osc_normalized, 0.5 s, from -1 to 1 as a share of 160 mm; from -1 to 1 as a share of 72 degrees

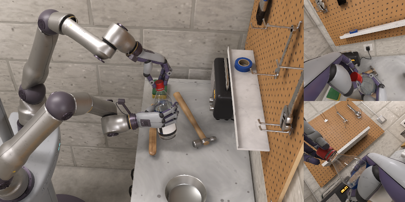R 625 112 161, 66 75 -2, 72 -63 29, 34, tips 13 17 135, 24 71 137, 6 63 137, -14 72 133. L 571 110 275, 17 -25 -95, -87 -50 -2, 24, tips 17 -34 136, 25 -74 137, 6 -75 137, -14 -71 134. Camera 643 -985 1313, -6 69 -72, 100 9 0

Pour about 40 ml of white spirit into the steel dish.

[0.000, 0.000, 0.000, 0.000, 0.000, 0.000, 0.65, 0.000, 0.000, 0.000, 0.000, 0.000, 0.000, 0.000, 0.000, 0.000, 0.000, 0.000, 0.000, -0.021, 0.007, 0.005, 0.072, -0.162, -0.630, 0.82, 0.000, 0.000, 0.000, 0.000, 0.000, 0.000, 0.000, 0.000, 0.000, 0.000, 0.000, 0.000]
